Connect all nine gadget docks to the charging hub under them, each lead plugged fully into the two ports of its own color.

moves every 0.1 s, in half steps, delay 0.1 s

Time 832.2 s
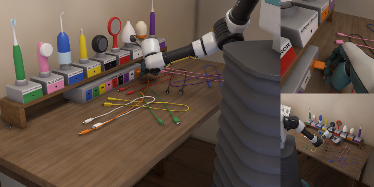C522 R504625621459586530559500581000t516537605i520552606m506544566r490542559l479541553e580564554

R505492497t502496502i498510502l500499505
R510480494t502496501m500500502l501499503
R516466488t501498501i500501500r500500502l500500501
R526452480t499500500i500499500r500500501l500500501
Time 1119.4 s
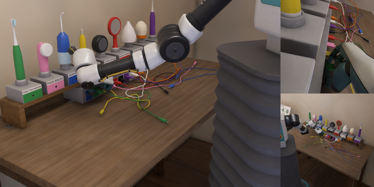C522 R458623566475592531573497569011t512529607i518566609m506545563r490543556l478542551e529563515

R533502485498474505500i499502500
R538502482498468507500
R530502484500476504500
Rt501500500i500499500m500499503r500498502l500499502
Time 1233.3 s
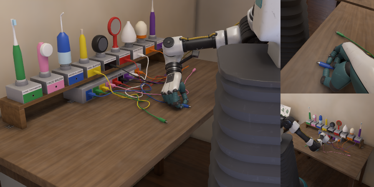C522 R541631543538590477448500415004t517532606i519558608m507543574r490540566l478539559e601560547

Rt500504500i500495500
R499500499t500500499i500499499
Rt500503498i501496497m500500498r500500499l501500499
Rt501507496i502493495m500500497r500500497l501500497
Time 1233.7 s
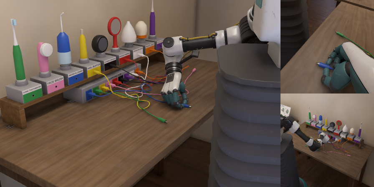C522 R541631543537590477448500415001t518533606i519556607m507543574r490540566l479539559e600560547

R500498500t501509496i502492495m500500497
Ri501491496m500500497r500500497
Rt500505498i500494497m500500497r500500497l501500498
Rt500503499i500496498m500500497l501500498
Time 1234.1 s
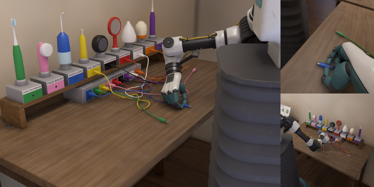C522 R541631543537590477448500415000t518535606i519555607m507544570r490540562l479539556e601560547

R500498497m500500497r500500497l500500498
Rm500500497r500501497l500500498
Rm500500497l500500498
R500490497t500506497i501493497m500500497r500501498l500501498
R500476497t501510495i502490494m500501498r500501499
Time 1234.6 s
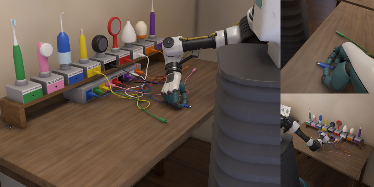C522 R541631543537590477448500415000t518535606i519556607m507544566r490541559l479540553e601560547

R499458499t501511495i502489494m500501498r500501498l500501499
R499442499t501509496i502491495l500501499
R501440499m500501499r499501499
R500448497r499501499l500501499
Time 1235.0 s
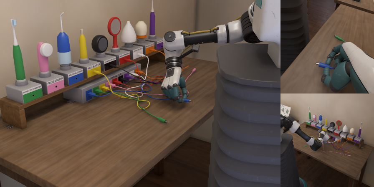C522 R541624543538590477448500415000t518535606i521555608m507545564r490542557l478541552e603555552

R500464497
hold
hold
hold
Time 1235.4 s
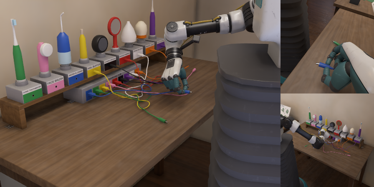C522 R541617543537590477448500415001t518535606i520555608m507545563r490543556l478542551e605548557

hold
hold
hold
R497498500
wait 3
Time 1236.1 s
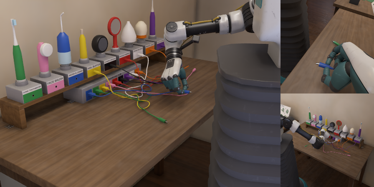C522 R541617543537590477448500415001t518535606i520555608m507545563r490543556l478542551e605549556

B500500501
B501501510
B501504527
B502506545
B503508556
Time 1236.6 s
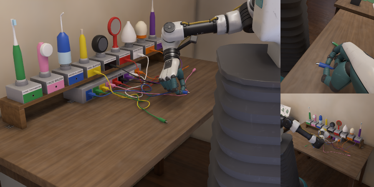C522 R536617540539590478452499412001t518535606i520555608m507545563r490543556l478542551e596549556

B503508559
B503507555
B502506543
B501504525
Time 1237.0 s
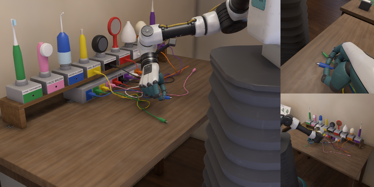C522 R520617528542590485466500406001t518535606i520555608m507545563r490543556l478542551e580549554

hold
hold
hold
hold
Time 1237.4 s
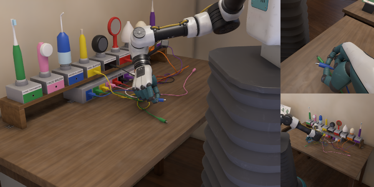C522 R516617525542590487470500405001t518535606i520555608m507545563r490543556l478542551e575549553

hold
R481494491500514500500
R463492485500530500500
R444490480500546500500
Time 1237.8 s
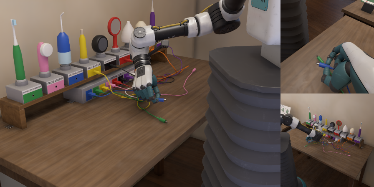C522 R515617524542590485467500406001t518535606i520555608m507545563r490543556l478542551e575549553

R436488477500554500500
R438486481500560500500t502510495i501490494
R445486488500562500500t502512493i501488492
R454486497500562500500t502514492i502486491
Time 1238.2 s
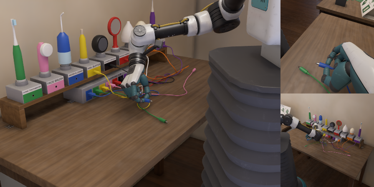C522 R503615520534589471436500423000t518535606i519555608m507545563r490543556l478542551e575547554

R462486502501562502500t502516491i503485490
R466488506501562502500t502518489i502483488
R470488508500562500500t502520487i503481486
R474488511500560500500i504482487
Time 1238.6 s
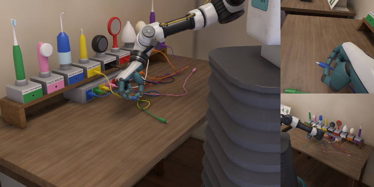C522 R493612520517590459408500462000t518535606i519555608m507545563r490543556l478542551e580538559

R477488509500558500500
R479488508500556500500t503519488
R479488508500554500500
R477488509500556500500
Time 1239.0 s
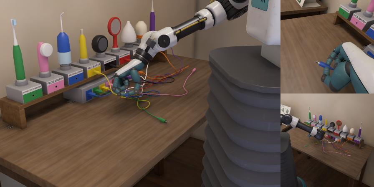C522 R488611522502589455400500496000t518536606i519555608m507545563r490543556l478542551e585538559

R477488509500558500500
R474486511501562502500
R474486511501564502500
R473486509500562500500
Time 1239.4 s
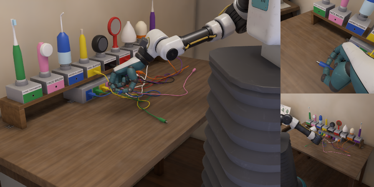C522 R483608525485589458406500535000t519536606i519555608m507545563r490543556l478542551e592549551

R475488508500562500500
R473488509500562500500
R473488509500562500500
R472488507502562499500
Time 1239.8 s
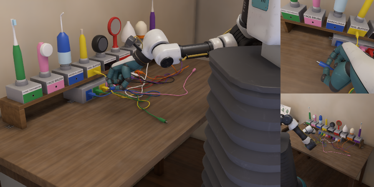C522 R477606527468589468430500571000t519536606i519555608m507545563r490543556l478542551e591566534

R472488507502560499500
R472488507502560499500
R473488509500562500500
R473488509500562500500
